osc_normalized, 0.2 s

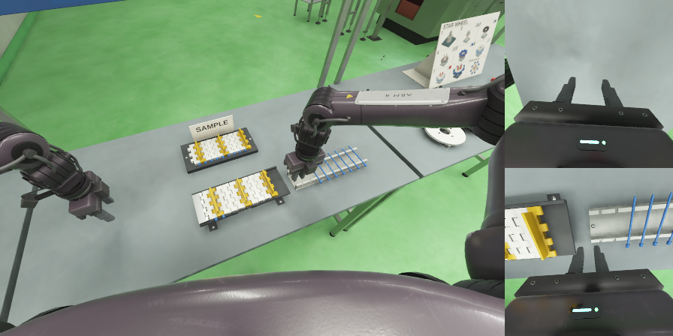R 472 -191 91, -1 0 -100, 29 -96 -1, 19. L 394 397 112, 0 0 -100, 95 32 0, 50. Base. Camera 127 -5 667, 56 -5 -83, -8 -100 0

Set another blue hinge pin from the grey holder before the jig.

[0.135, -0.273, -0.082, 0.000, 0.000, 0.000, 0.65, 0.000, 0.000, 0.000, 0.000, 0.000, 0.000, 0.09, 0.000, 0.000, 0.000]
